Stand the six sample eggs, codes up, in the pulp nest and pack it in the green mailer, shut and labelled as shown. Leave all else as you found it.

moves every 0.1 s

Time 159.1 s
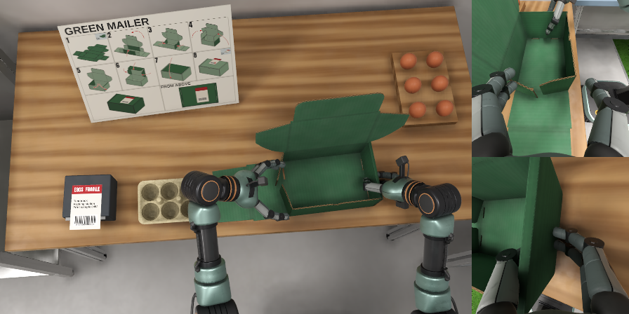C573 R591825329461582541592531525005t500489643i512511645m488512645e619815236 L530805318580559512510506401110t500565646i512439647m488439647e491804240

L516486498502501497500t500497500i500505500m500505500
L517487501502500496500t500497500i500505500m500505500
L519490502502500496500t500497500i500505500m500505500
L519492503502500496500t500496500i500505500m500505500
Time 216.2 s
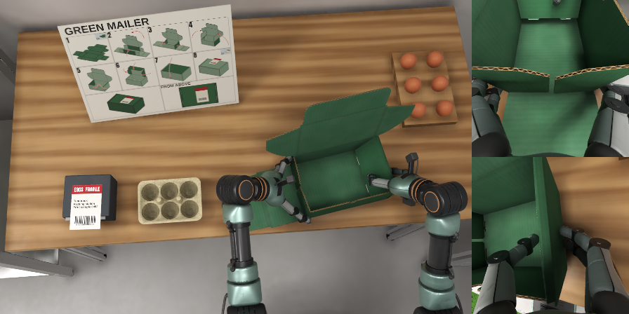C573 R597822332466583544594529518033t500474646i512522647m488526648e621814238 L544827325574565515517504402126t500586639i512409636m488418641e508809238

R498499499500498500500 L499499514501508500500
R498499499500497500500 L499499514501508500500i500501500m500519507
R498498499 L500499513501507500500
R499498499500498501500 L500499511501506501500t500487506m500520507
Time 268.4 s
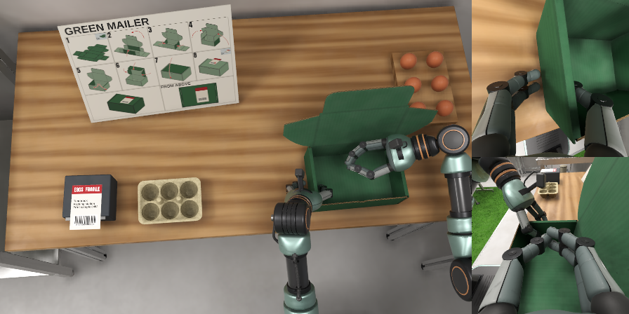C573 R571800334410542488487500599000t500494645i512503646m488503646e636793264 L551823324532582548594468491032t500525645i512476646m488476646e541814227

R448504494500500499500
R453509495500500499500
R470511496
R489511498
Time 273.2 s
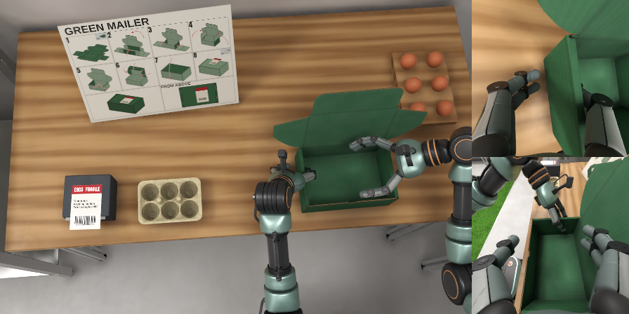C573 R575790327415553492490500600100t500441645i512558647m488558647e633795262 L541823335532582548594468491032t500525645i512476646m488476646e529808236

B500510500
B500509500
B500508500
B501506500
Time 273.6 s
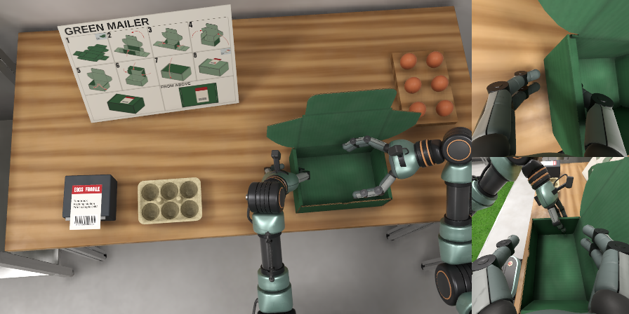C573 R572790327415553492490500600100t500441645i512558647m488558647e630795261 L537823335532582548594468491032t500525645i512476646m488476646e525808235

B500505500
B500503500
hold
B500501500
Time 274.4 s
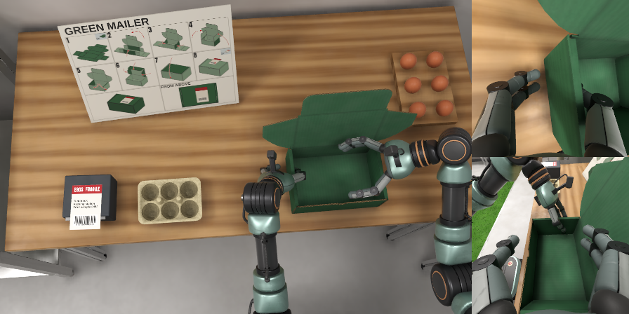C573 R569790327415552492490500600100t500441645i512558647m488558647e627795261 L534823335532582548594468491032t500525645i512476646m488476646e522808235

B501508500
B501510500
B500510500
B500511499
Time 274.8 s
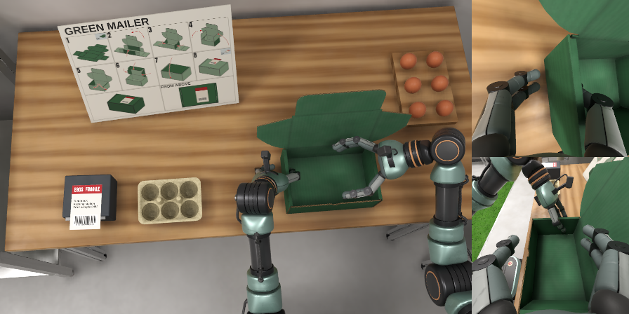C573 R565790327415553492490500600100t500441645i512558647m488558647e623795261 L530823335532582548594468491032t500525645i512476646m488476646e518808235

B500510499
B501510500
B500510500
B500510500
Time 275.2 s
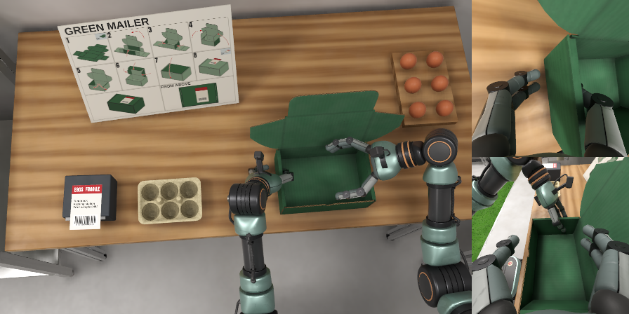C573 R562790326415553492490500600100t500441645i512558647m488558647e619795261 L527823335532582548594468491032t500525645i512476646m488476646e514808235

B500509500
B501508500
B500506500
B500504500
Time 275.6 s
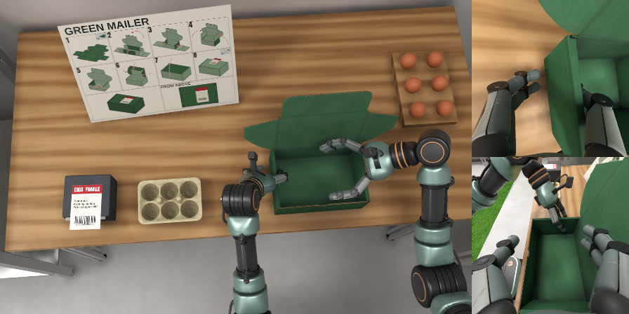C573 R558790326415553492491500600100t500441645i512558647m488558647e616795260 L523823334533582548594468490032t500525645i512476646m488476646e511808234

B500503500
hold
hold
B500502500
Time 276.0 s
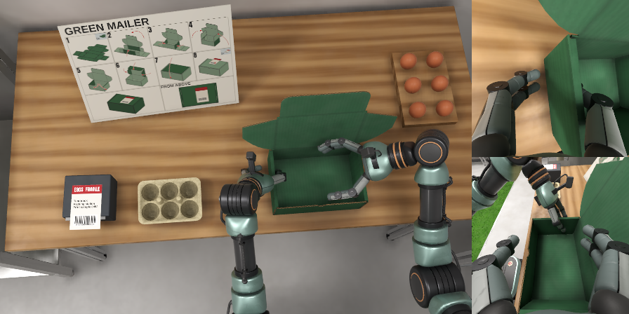C573 R557790326415553492491500600100t500441645i512558647m488558647e615795260 L522823334533582548594468490032t500525645i512476646m488476646e510808234

B500504500
B500507500
B500508500
B501509500
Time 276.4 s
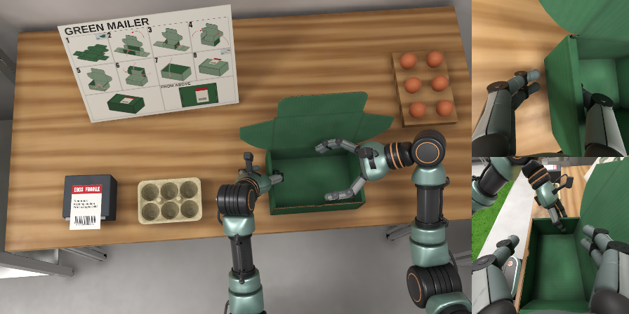C573 R555790326415552492491500600100t500441645i512558647m488558647e613795260 L520823334532582548594468490033t500525645i512476646m488476646e508808234

B501510500
B500511500
B500511499
B500510499
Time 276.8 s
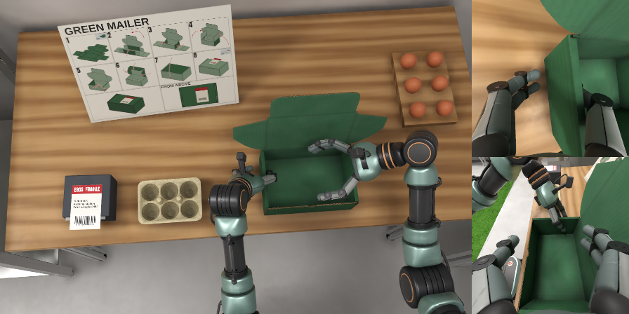C573 R551790326415552492491500600100t500441645i512558647m488558647e608795260 L516823334532582547594468490033t500525645i512476646m488476646e504808234

B501509500
B500509500
B500508500
B500507500
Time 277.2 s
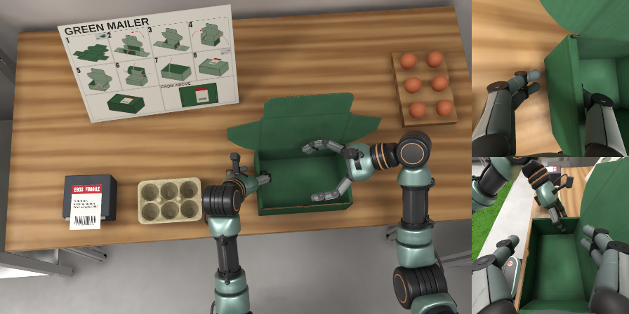C573 R547790325415553492491500600100t500441645i512558647m488558647e605795259 L512823334533582547594468490033t500525645i512476646m488476646e500808234

B500505500
hold
hold
hold
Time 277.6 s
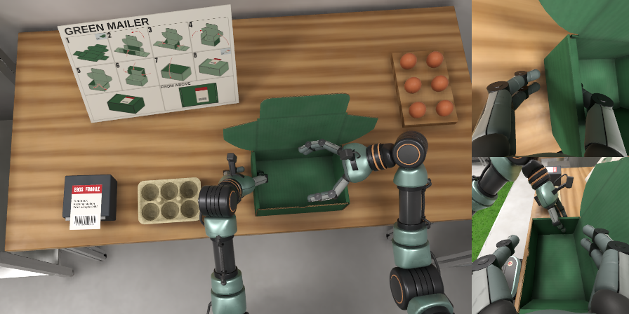C573 R545790325415553492491500600100t500441645i512558647m488558647e603795259 L511823333533582548594468490032t500525645i512476646m488476646e499808234

L504496499
L506490498
L506475493
L503460487t500496500i500503500m500504500
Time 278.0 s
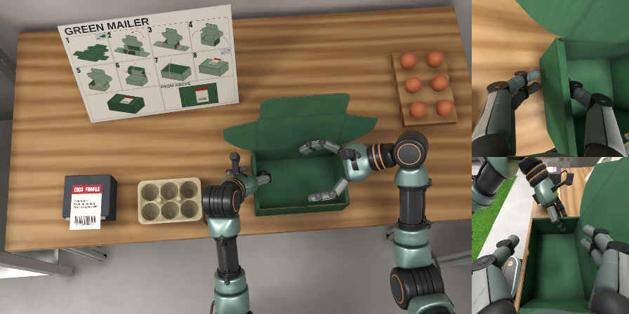C573 R546790325415553492491500600100t500441645i512558647m488558647e603795259 L513818333533582548594468490032t500525645i512476646m488476646e501808234

L500453485t500495500i500504500
L499456486500502500500m500504500
L499471492501513501500t500495500i500504500m500504500
L500490497501524501500t500495500i500504500m500504500
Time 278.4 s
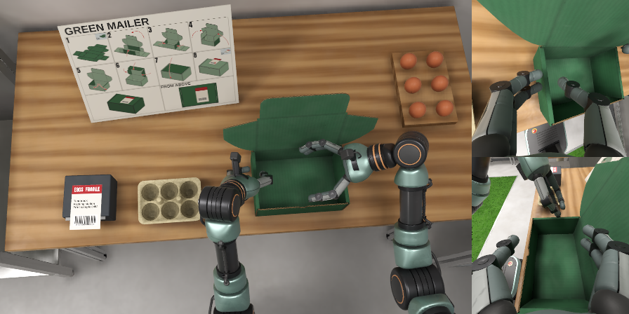C573 R546790325415552492491500600100t500441645i512558647m488558647e604795259 L513802327535581546594469484023t500520645i512480646m488480646e499804239

L500500500502530500500i500504500m500504500
L500500500504531499500t500496500i500504500m500504500
L500499499506530497500t500496500i500504500m500504500
L501500499507529496500t500496500i500504500m500504500
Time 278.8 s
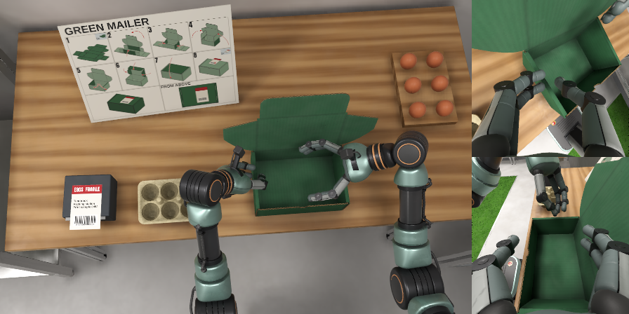C573 R546790325415553492491500600100t500441645i512558647m488558647e604795259 L513802328550580533581470449014t500515645i512484646m488484646e489800244

L501501499509529494500t500496500i500504500m500504500
L501500500510529492500t500496500i500504500m500504500
L501501500511527490500t500496500i500504500m500504500
L501500499513525488500t500496500i500504500m500505500
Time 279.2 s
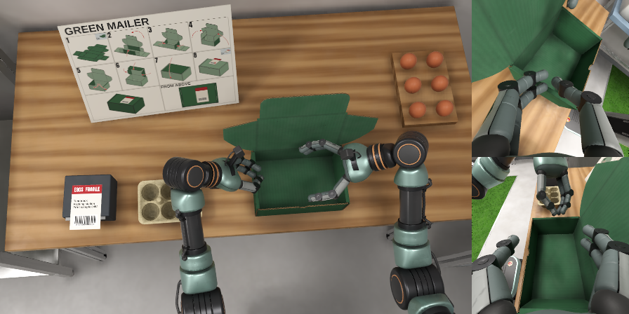C573 R546790325415553492491500600100t500441645i512558647m488558647e604795259 L514802327571569516545473415004t500510645i512489646m488489646e482796247

L501501499516523486500t500496500i500504500m500505500
L501501499518521485500t500497500i500504500m500505500
L502502499519518484500t500498500i500504500m500504500
L502502498519515484500t500497499i500502499m500502499
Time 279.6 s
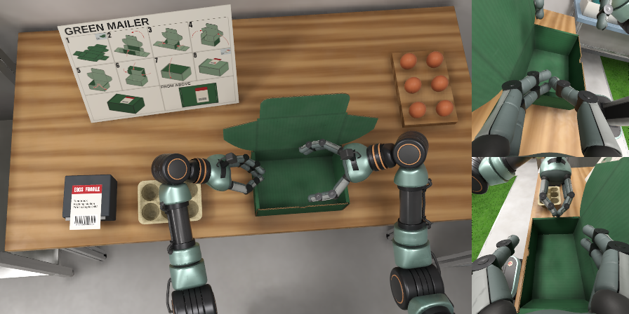C573 R546790325415553492491500600100t500441645i512558647m488558647e604795259 L515803327587550506512490401000t500506645i512494646m488494647e478793247

L501504499512509489500t500491496i500506497m500506497
L501508499t500485492i500510495m500511494
L501509499t500485492i500511495m500512495
L502509498t500493497i500505498m500506498
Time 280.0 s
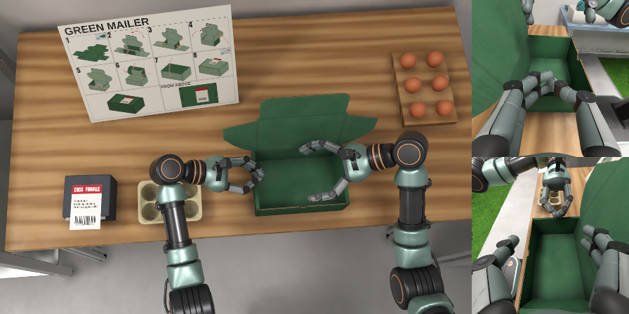C573 R546790325415553492491500600100t500441645i512558647m488558647e604795259 L515806327591540503504500400000t500502644i512496645m488497645e477793247

L501508498t500500501i500500501m500501500
L501509498t500501500i500499500m500499500
L500510499t500499499
L500511499i500501500m500501500
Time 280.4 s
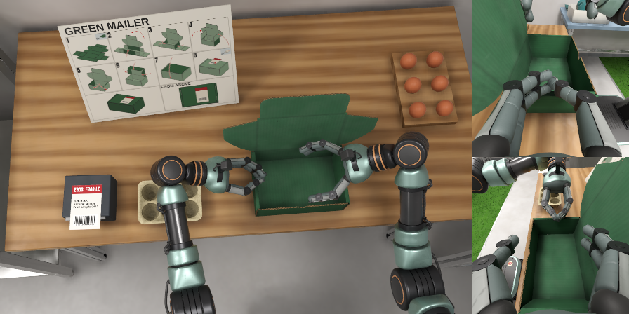C573 R546790325415552492491500600100t500441645i512558647m488558647e604795259 L516807327592540504503501400000t500504645i512495646m488496645e477793247

L499511499i500501500
Lm500500501
hold
hold
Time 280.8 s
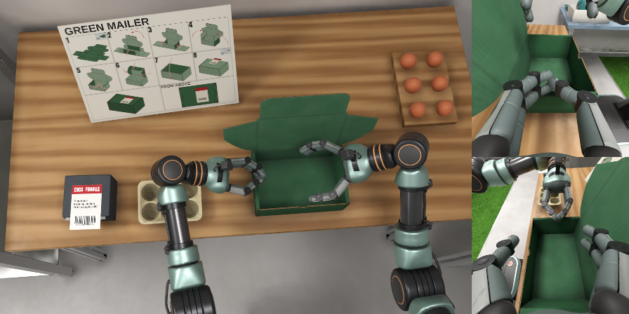C573 R546790325415552492491500600100t500441645i512558647m488558647e604795259 L516807327592540504503502400000t500504645i512495646m488497645e477793248

L499512499
L499513499
Lt500499500
hold
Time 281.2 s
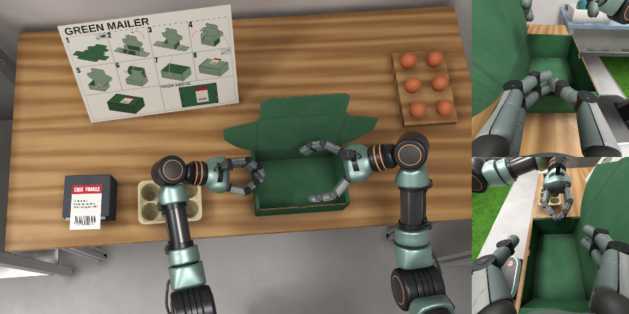C573 R546790325415552492491500600100t500441645i512558647m488558647e604795259 L516807327592540504503502400000t500504645i512495646m488497645e477793248

Lt500499499
Lm500499501
hold
Lm500498501
L498510498i500501500
L498505498
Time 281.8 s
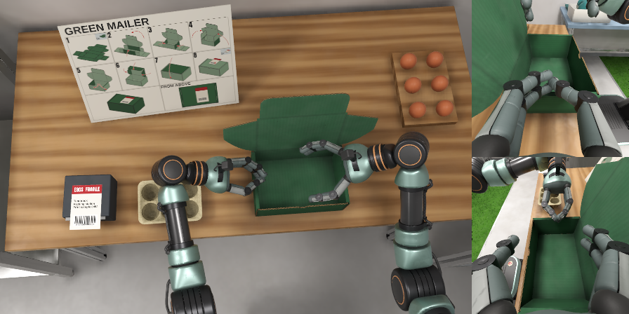C573 R546790325415552492491500600100t500441645i512558647m488558647e604795259 L516807327592540504503502400000t500505644i512495646m488497645e477793248

L498498498
L498491498
L498483498
L496469498
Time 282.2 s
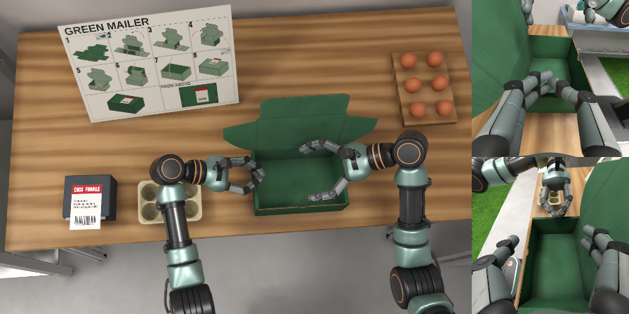C573 R546790325415553492491500600100t500441645i512558647m488558647e603795259 L515805327591541503504500400000t500505644i512495646m488495646e477793248

L494461497
L495471498
Lm500501500
L500498499t500498500
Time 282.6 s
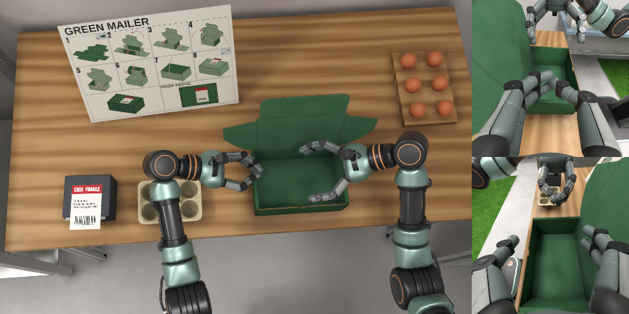C573 R546790325415553492491500600100t500441645i512558647m488558647e603795259 L513793327591541503504500400000t500505644i512495646m488495646e475790249

hold
L500499498501500500500
R501496498 L500497498
R500492499e500492501 L501492499t500498499e501491501
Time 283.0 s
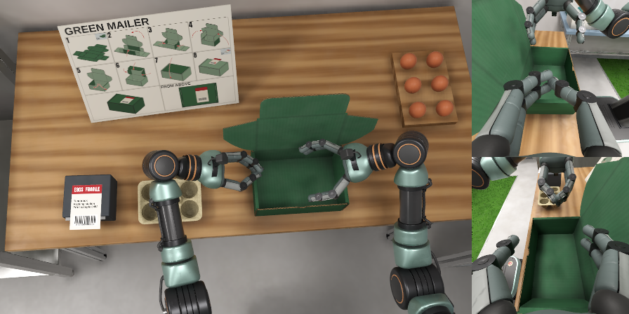C573 R546789325415553492491500600100t500441645i512558647m488558647e603795259 L513793327591541504504500400000t500504645i512495646m488495646e475791249

R500487499e500485501 L501486499e501484502
R500482499e500480500 L501481499e501479501
R501478498e500478501 L500478498e500478501
R501473499e500476503 L500474499e500476502
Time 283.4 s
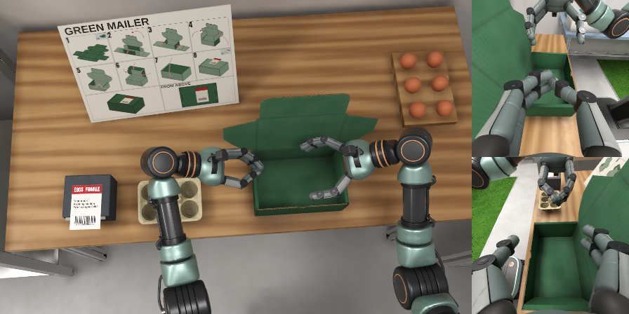C573 R546782325415553492491500600100t500441645i512558647m488558647e603788259 L513786327591541504504500400000t500504645i512495646m488495646e475783249

R501473499e500476503 L501473499m500502499e500476503
R501475499e500476502 L501475499e501476502
R500478499e500477501 L501478499e501477501
R500478499e500477501 L500478498e500477501
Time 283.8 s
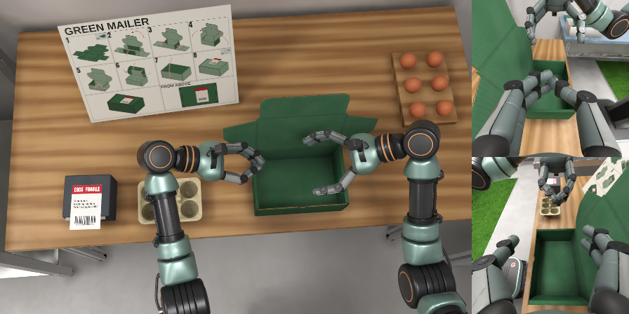C573 R546772325415553492491500600100t500441645i512558647m488558647e603779260 L513776327591541504504500400000t500504645i512495646m488496646e475774249

R500478499e500478501 L500477498e500477502
R501478499e500478501 L500478499e500477502
R501479499e500478501 L501479499e501477502
R501479498e500478501 L501479499e501478501
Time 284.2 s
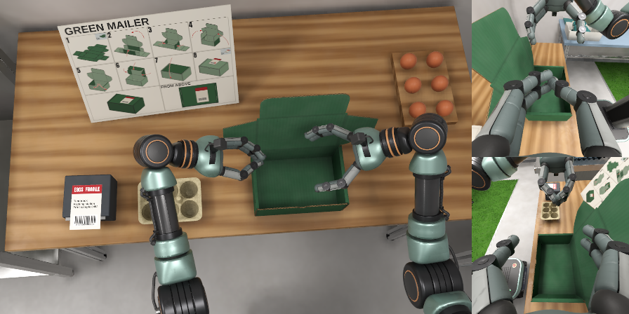C573 R546764325415553492491500600100t500441645i512558647m488558647e603770260 L513768327591541504504500400000t500504645i512495646m488496646e475765249

R500479498e500478501 L501478498e501477501
R500477498e500477501 L501477499e500476502
R500476499e500476502 L500477498e500476502
R501478499e500477501 L500478499e500477502
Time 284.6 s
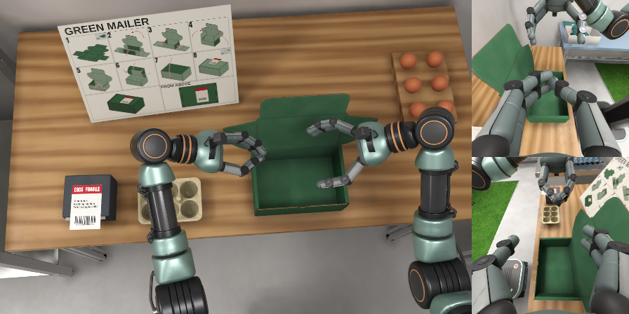C573 R546754325415553492491500600100t500441645i512558647m488558647e603761260 L513758327591541504504500400000t500504645i512495646m488496646e475756249

R501479499e500477501 L500478499e500477501
R501479499e500478501 L501478499e501477502
R500479499e500478501 L501479498e501478501
R500478499e500477501 L501478498e501477501
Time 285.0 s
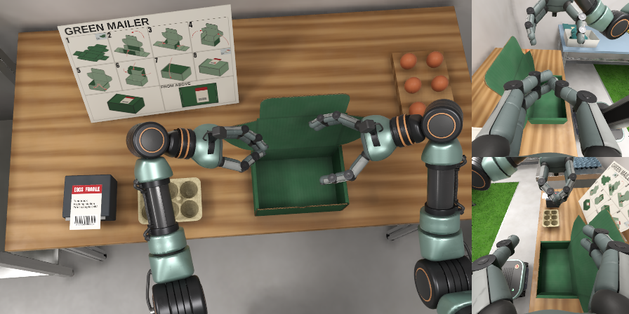C573 R546746325415553492491500600100t500441645i512558647m488558647e603753260 L513749327591541504504500400000t500504645i512495646m488496646e475748249

R500477498e500477501 L501477498e501476502
R501477498e500477501 L500477499e501476502
R501477498e500477501 L500478499e500476502
R501480499e500478501 L501480499e501477501
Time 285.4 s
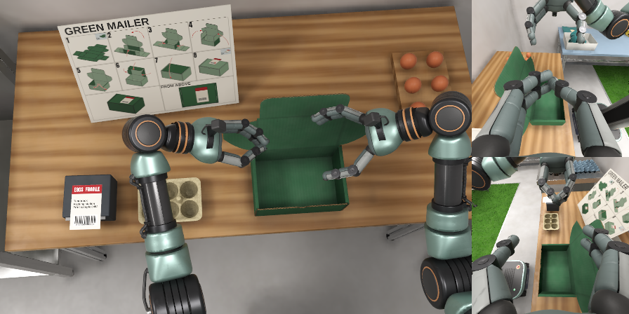C573 R546737325415553492491500600100t500441645i512558647m488558647e603743260 L513740327591541504504500400000t500504645i512495646m488496646e475739249

R501484499e500480499 L501484498e501479500
R501490499e500486500 L501490498e501485501
hold
L500498499
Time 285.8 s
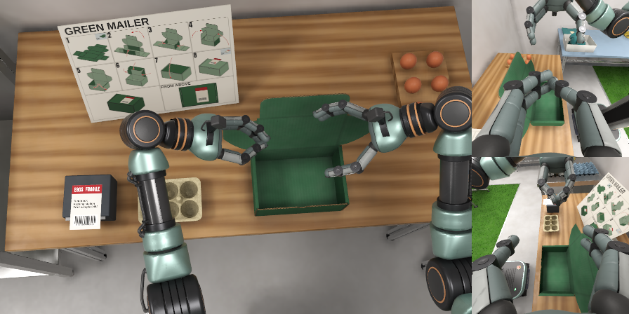C573 R546733325415553492491500600100t500441645i512558647m488558647e604738259 L513736327591541504504500400000t500504645i512495646m488496646e475733249

R500498499
hold
L501498498
hold
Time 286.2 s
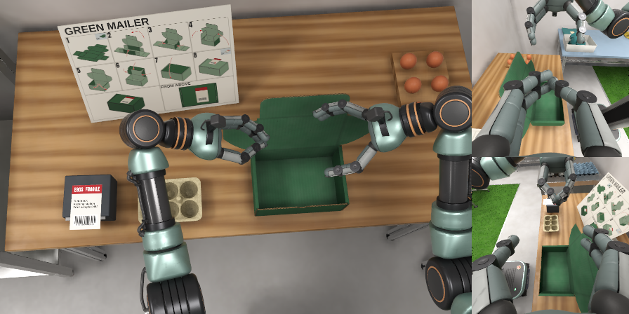C573 R546732325415553492491500600100t500441645i512558647m488558647e604738259 L513736327591541504504500400000t500504645i512495646m488496646e475733249

B501501505
B502503514
B504505526
B507507537
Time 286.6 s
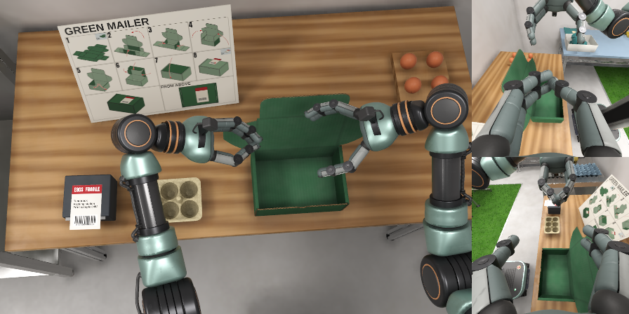C573 R540732325416552489487500599100t500441645i512558647m488558647e599738262 L507736326591541507508500400000t500504645i512495646m488496646e471733247

B509508548
B510510556
B510511565
B512513571
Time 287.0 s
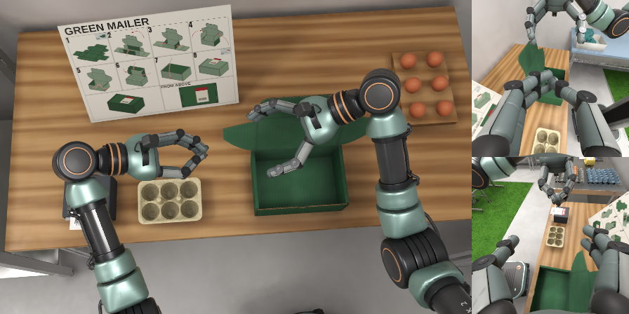C573 R511733325418552475471500596100t500441645i512558647m488558647e581738271 L479736320589541521523500403000t500504645i512495646m488496646e457733236

B512513576
B513514581
B513515583
B514515582
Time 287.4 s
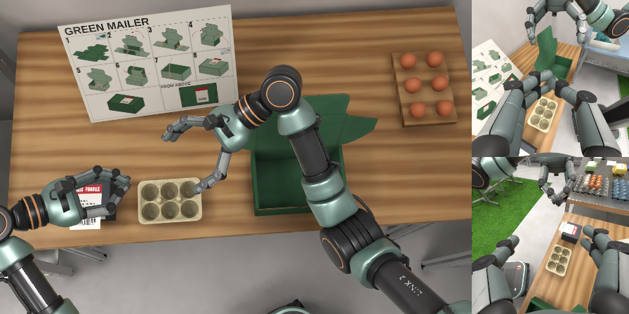C573 R472732315426553458450500587100t500441645i512558647m488558647e552738278 L442736303582541541545500411000t500504645i512495646m488496646e440733216

B514515581
B513514578
B512513575
B511512568
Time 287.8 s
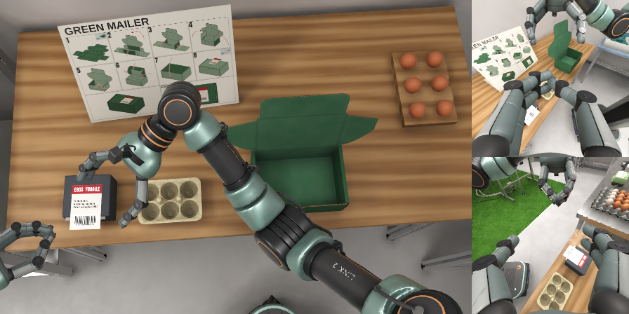C573 R436732296438553442432500573100t500441645i512558647m488558647e523738279 L410736278570541559564500423000t500504645i512495646m488496646e427733193

B510510559
B508509550
B507507542
B505505530
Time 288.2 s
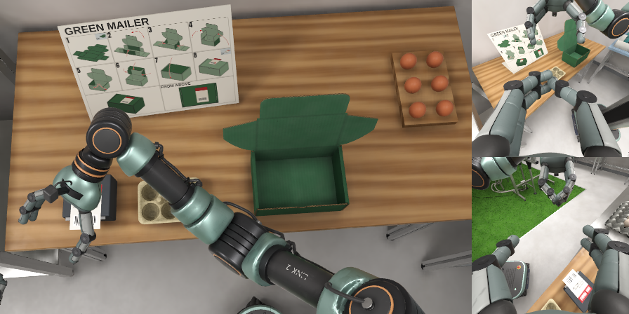C573 R417732281447553434422500563100t500441645i512558647m488558647e503738276 L393736259561540568574500433000t500504645i512495646m488496646e422733176

B503503518
hold
hold
hold
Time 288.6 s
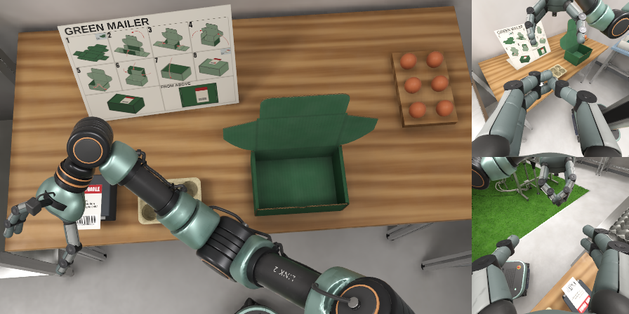C573 R412732276450553432420500560100t500441645i512558647m488558647e499738275 L389736253558540570577500436000t500504645i512495646m488496646e421733172

hold
hold
hold
hold
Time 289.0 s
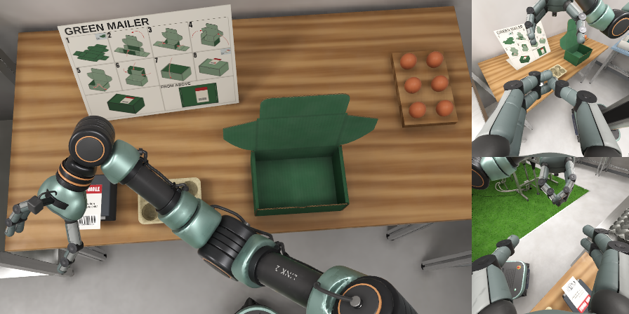C573 R412732276449553432420500560100t500441645i512558647m488558647e500738275 L389736253558541570577500436000t500504645i512495646m488496646e421733173

hold
hold
R511516509509499499500t500495500i500505500m500505500
R521534518518499497500t500489500i500512500m500512500
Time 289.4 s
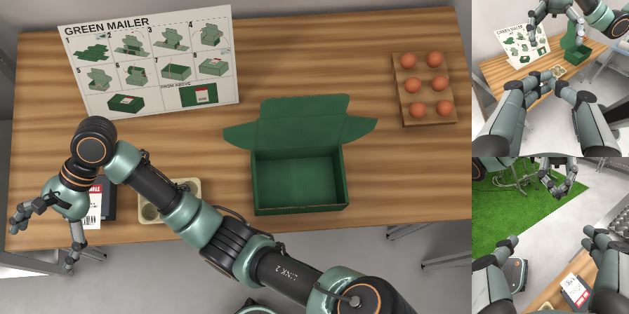C573 R414737279450559436419496559105t500438645i512561647m488560647e500739275 L389736253558541570577500436000t500504645i512495646m488496646e421733173

R526542523523497496500
R525541523523495495500t500493500
R525543523522493493500
R524543522521492492500
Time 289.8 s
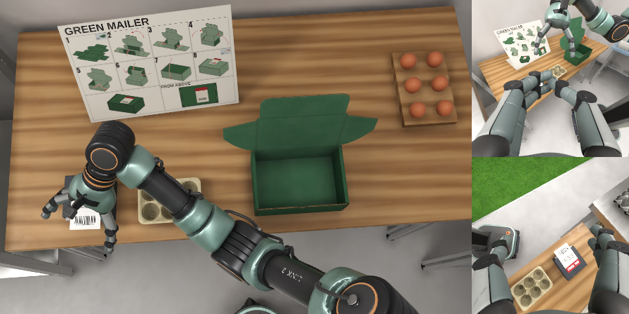C573 R423753288458577452415486551124t500429645i512570647m488570647e505744274 L389736253558541570577500436000t500504645i512495646m488496646e421733173

R524543523520491491500
R524542522519489490500
R524543523518488490500
R523542522517487490500
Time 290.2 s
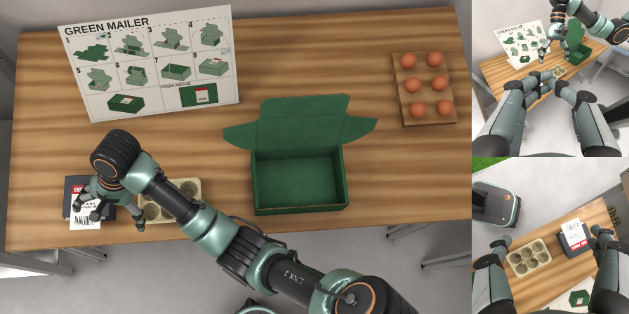C573 R434774299478594472406487531124t500429645i512570647m488570647e508747272 L389736253558541570577500436000t500504645i512495646m488496646e421733173

R524543523516486488500
R523541522514486488500
R523542522513486487500
R523543522512485487500
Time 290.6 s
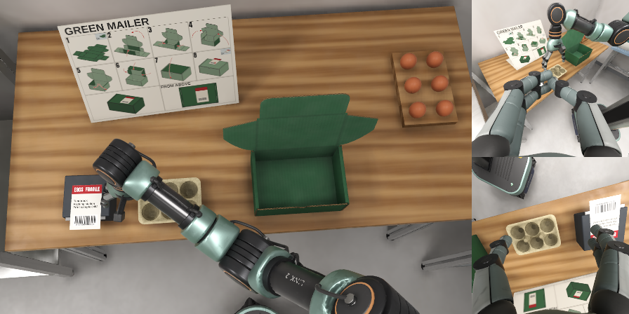C573 R444792309499599489400501510124t500429645i512570647m488570647e509748270 L389736253558541570577500436000t500504645i512495646m488496646e421733173

R523543522511484487500
R523540521510485487500
R515524514506490491500
R506509505
